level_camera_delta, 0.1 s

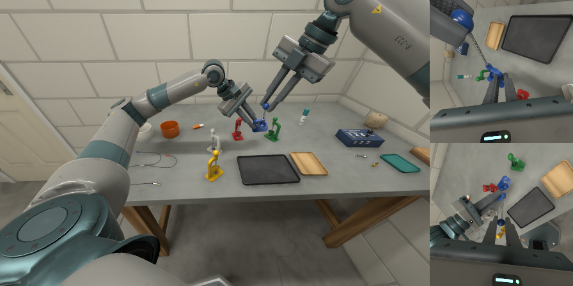R 167 190 428, -30 93 22, 60 37 -71, 20. L 163 311 513, 65 76 5, -65 59 -48, 14. Camera 1286, 0 63 78, 100 0 0

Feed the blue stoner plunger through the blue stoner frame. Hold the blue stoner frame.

R501504502500500500480 L500500500500500500486
